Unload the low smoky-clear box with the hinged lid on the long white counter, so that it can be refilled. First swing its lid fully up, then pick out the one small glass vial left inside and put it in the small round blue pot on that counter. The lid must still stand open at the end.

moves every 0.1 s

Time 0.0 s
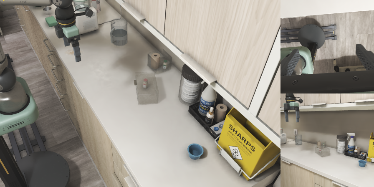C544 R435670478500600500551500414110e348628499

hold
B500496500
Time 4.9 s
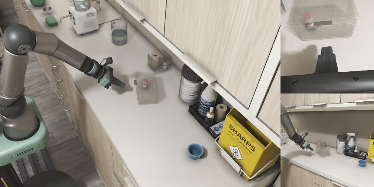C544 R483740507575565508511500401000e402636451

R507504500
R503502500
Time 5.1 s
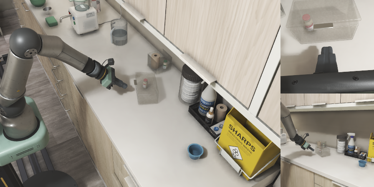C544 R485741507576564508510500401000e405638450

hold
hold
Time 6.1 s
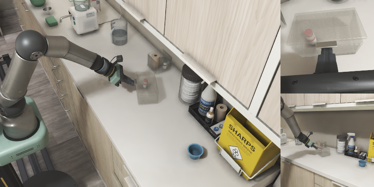C544 R495738510576564508511500401000e408640450

R507475501500500499500
R510473501500500498500
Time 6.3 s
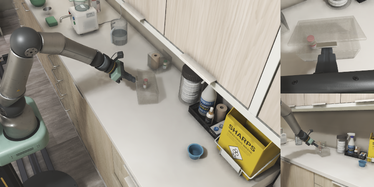C544 R496732510577564509511500401000e404638451

R514473502500500498500
R518475502
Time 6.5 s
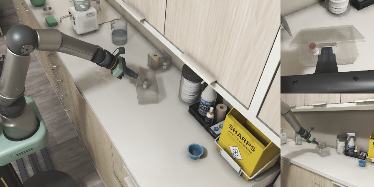C544 R499725510578562509511500401000e402636452

R522477502500500498500
R525480502
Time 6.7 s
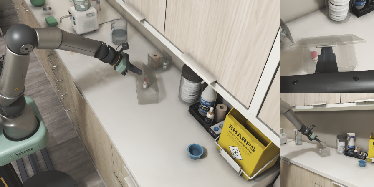C544 R504720511578561509511500401000e402636452

R527484503501500498500
R528487503e519510494
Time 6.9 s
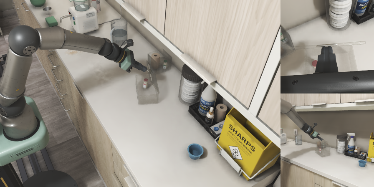C544 R510716511579560509511500401000e405638452

R526492502500500499500
R523495502500500499500
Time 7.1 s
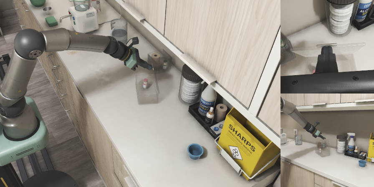C544 R514714512579560509511500401000e409640450

R518497503
R513499501500500499500
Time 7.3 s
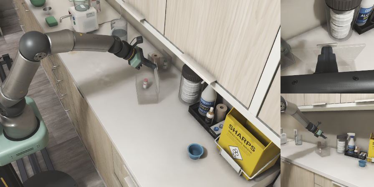C544 R519714512580560509511500401000e413642450

R507500500
hold
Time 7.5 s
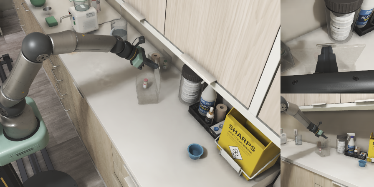C544 R522713512580559509511500401000e414643450

hold
hold
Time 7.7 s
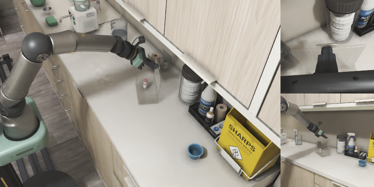C544 R522713513580559509511500401000e414643450

R493504501500500501500
R486509502500500503529
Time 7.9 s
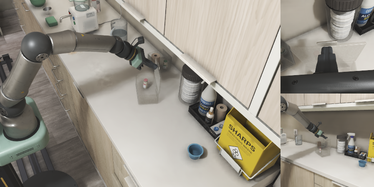C544 R520715513579560509511500401000e413643450

R482516506499500507500
R482523510499500512500
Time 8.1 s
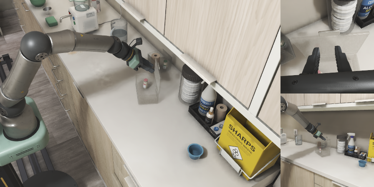C544 R517717514577563508511500401029e413642451

R482527514499500515500e517511499
R482528514498500515500e521514499
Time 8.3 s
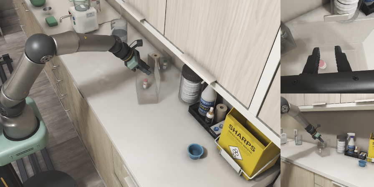C544 R512725517567574507511500401029e416644451

R484526514498500514500e520514501
R486522513499500513500e517513502
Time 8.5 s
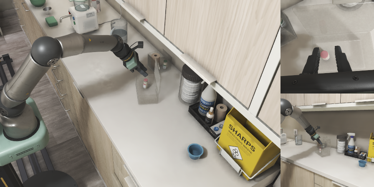C544 R509729520561579507511500401029e421647451

R489517508499500510500e513510501
R493511505499500506500e509507501
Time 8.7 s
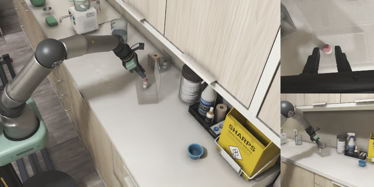C544 R506734522554584506511500401029e424650451

hold
R499501501
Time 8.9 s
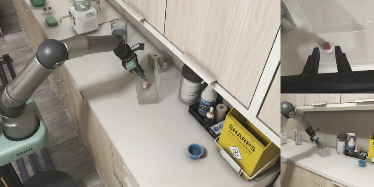C544 R506734522553585505511500401029e425651451

R500500500
hold
R501501500
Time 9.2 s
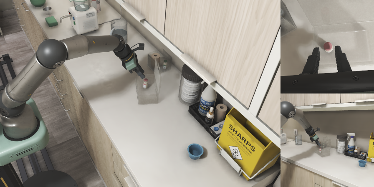C544 R506734522553585505511500401029e425651451

R503508500500501500500
R506515500
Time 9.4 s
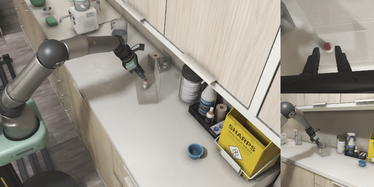C544 R506736522553585505510500401029e425651452

R507516500
R506514500
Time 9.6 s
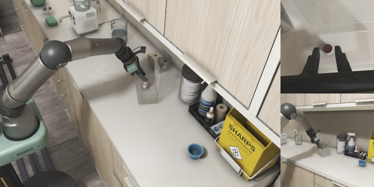C544 R508739522553585505510500401029e427653453

R505513500
R504511501
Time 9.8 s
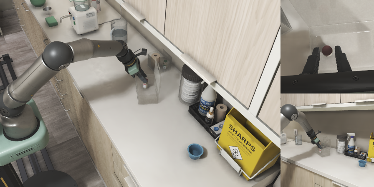C544 R509742522553585505510500400029e429654453

R502507500
hold
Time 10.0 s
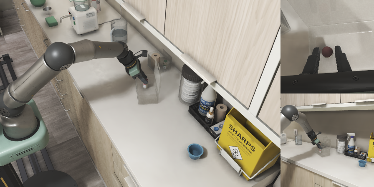C544 R509744522553585505510500401029e430655454

hold
R500499500501500500497
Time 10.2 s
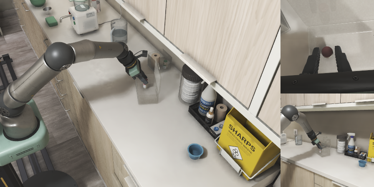C544 R509744522553585505510500401029e430655454

hold
R500500500500500500497
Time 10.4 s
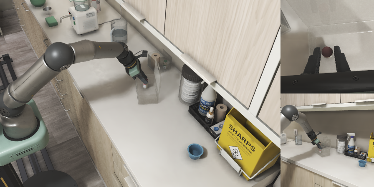C544 R509744522553585506510500401026e430655453

hold
R500500500500500500497
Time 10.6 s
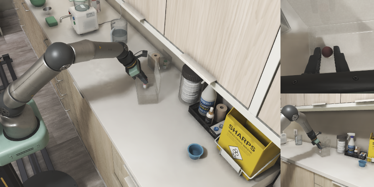C544 R509744523553585506510500401024e430655454

hold
hold
hold
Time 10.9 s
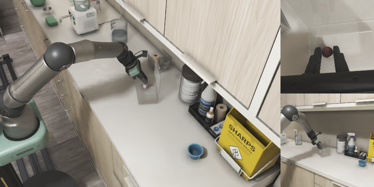C544 R509744522553585506510500401023e430655453

R499490500e498499496
R498479500
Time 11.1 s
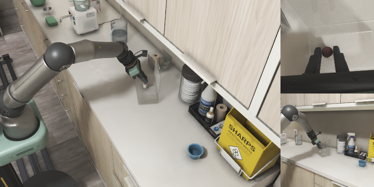C544 R509743523553585506510500401023e429655453

R496468499
R495460498
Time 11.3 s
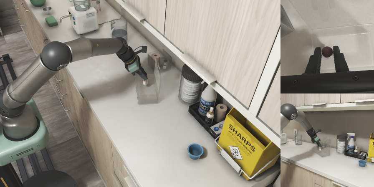C544 R508736522553585506510500401023e427652452

R496459489e482486490
R498465479e482488484
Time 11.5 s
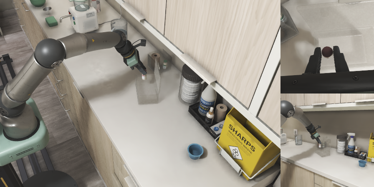C544 R507726520553585506510500400023e422649450

R501480465e482491478
R504493454e483494474
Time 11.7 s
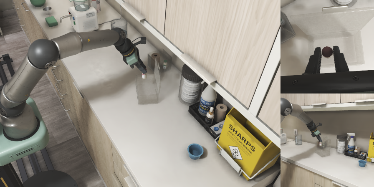C544 R507721513553585506510500401023e418647445

R507500448e485497472
R509502448e488500473
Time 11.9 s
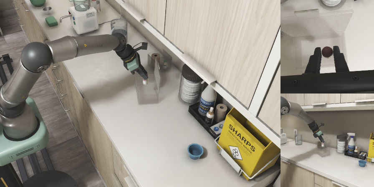C544 R509721502553585506510500401023e415646439

R514501450e493505474
R519501451e499509475
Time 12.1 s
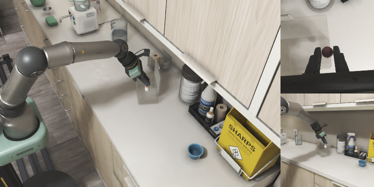C544 R511721493553585506510500401023e413647433

R523501454e504513476
R527501455e508516478
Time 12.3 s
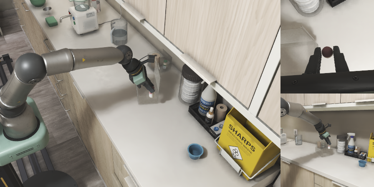C544 R517722480553585506510500401023e413649427

R529501456e511518480
R530501457e512520481
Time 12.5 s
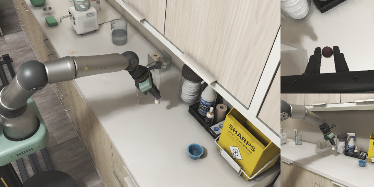C544 R523722471553585506510500401023e416653423

R530501457e513521482
R530501458e514522484
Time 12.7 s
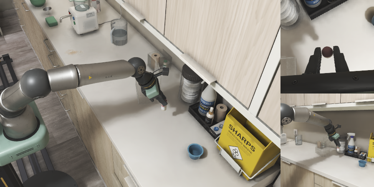C544 R530722461553585506510500401023e419658418

R529501458e514522487
R529501457e515524489
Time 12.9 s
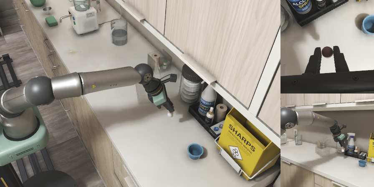C544 R537722452552585506510500401023e422663415

R530501457e517526491
R530501457e519526494
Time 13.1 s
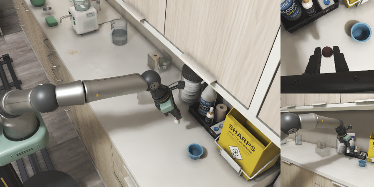C544 R543723442552585506510501401023e426669413

R530502457e520527498
R529506458e522529502
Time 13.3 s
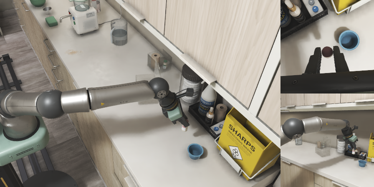C544 R550723432552585506510501401023e430675413

R526513464e521529503
R521518471e518527503
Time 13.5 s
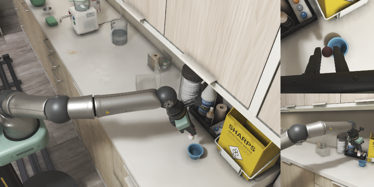C544 R556726424552585506510501401023e435682413

R512519483
R505517493
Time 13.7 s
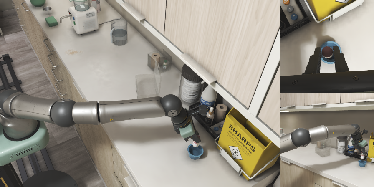C544 R559730420552585506510501401023e438687414

R501508499
R500503500
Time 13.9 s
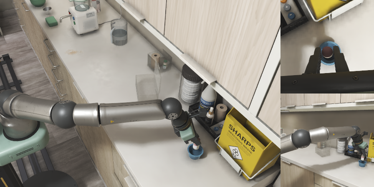C544 R559733420552585506510500401023e438688413

hold
hold
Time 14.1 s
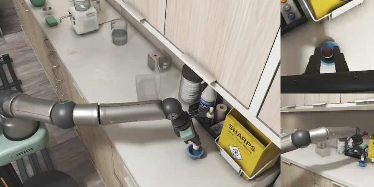C544 R559733420553585506510500401023e438688413

R500510499
R500519499
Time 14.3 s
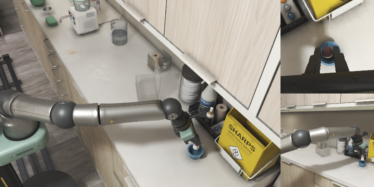C544 R559734420553585505510500400023e438688413

R500523499
R500520500
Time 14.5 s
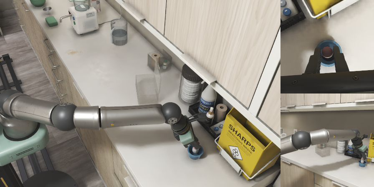C544 R559739419553585505510500400023e438689412

R499515500
R500510500
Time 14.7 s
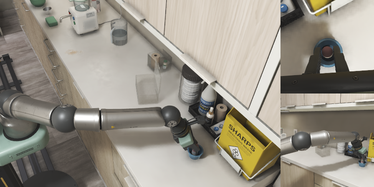C544 R559743419553585505510500401023e438690411

R500505500
hold
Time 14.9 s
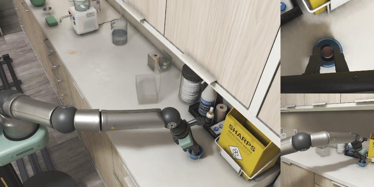C544 R559744419553585505510500400023e438691411

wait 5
R500500501
hold
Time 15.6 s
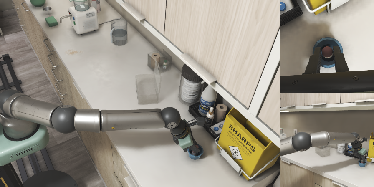C544 R559744419553585505510500400023e438691411

hold
hold
R500500500500500500537
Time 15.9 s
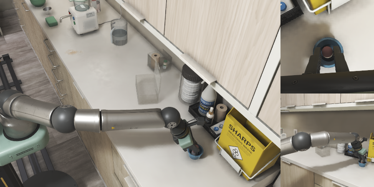C544 R559744419553585505510500400023e438691411

hold
hold
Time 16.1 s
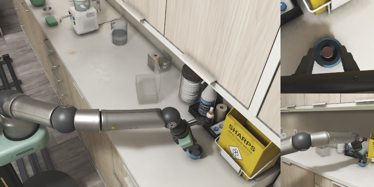C544 R559744419553585505510500400047e438691411

hold
R498495500
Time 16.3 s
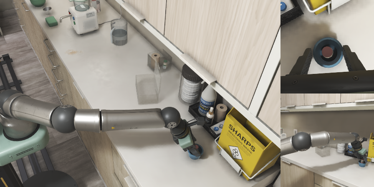C544 R559744419553585505510500400060e438691411

R495487499
R490476499e491488495
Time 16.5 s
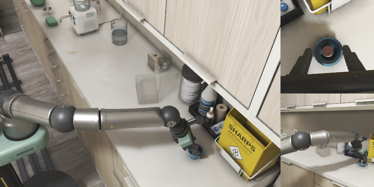C544 R558743419553585505510500400060e437689411

R486466499e487482495
R484460498e485478496
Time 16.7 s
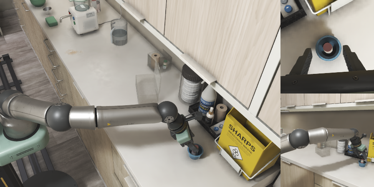C544 R556737419553585505510500400060e434685409

R485460498e486478498
R487467499e488482499
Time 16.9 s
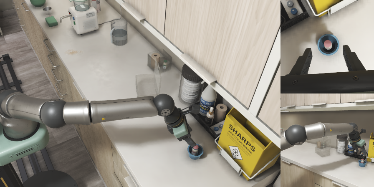C544 R552725419553585505510500400060e430680409

R491477499
R495487499
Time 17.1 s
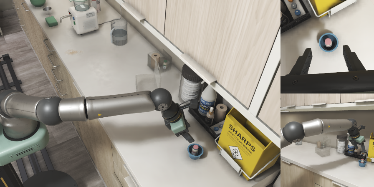C544 R550721419553585505510500400060e428677409

R498495500
hold
